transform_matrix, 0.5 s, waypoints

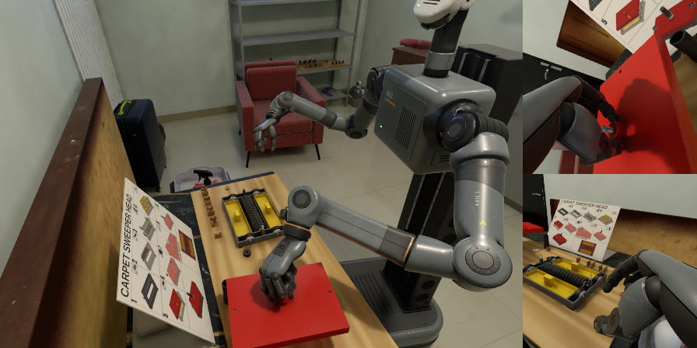R 481 -308 145, 0 59 -81, 90 36 26, 21, tips 17 21 124, 26 72 125, 6 44 75, -13 40 66. L 547 368 138, -12 41 -90, -87 -48 -10, 10, tips 16 -27 123, 25 -62 125, 6 -44 66, -13 -41 58. Base. Camera 633 766 748, -10 -82 -56, -99 13 -3
right matrix: -0.446 0.895 -0.005 0.481 0.722 0.363 0.589 -0.308 0.529 0.259 -0.808 0.145; gripper: 0.021; thumb: 0.017 0.021 0.124; index: 0.026 0.072 0.125; middle: 0.006 0.044 0.075; ring: -0.013 0.040 0.066
left matrix: 0.475 -0.872 -0.121 0.547 -0.776 -0.479 0.410 0.368 -0.416 -0.101 -0.904 0.138; gripper: 0.010; thumb: 0.016 -0.027 0.123; index: 0.025 -0.062 0.125; middle: 0.006 -0.044 0.066; ring: -0.013 -0.041 0.058
base: 0.000 0.000 0.000

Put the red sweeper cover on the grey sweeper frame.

right matrix: -0.446 0.895 -0.004 0.481 0.722 0.362 0.589 -0.309 0.529 0.259 -0.808 0.145; thumb: 0.017 0.020 0.124; index: 0.025 0.072 0.125; middle: 0.006 0.044 0.074
left matrix: 0.049 -0.996 0.081 0.557 -0.908 -0.011 0.420 0.224 -0.417 -0.094 -0.904 0.141; gripper: 0.000; thumb: 0.018 -0.039 0.120; index: 0.024 -0.050 0.120; middle: 0.006 -0.045 0.064; ring: -0.013 -0.042 0.057
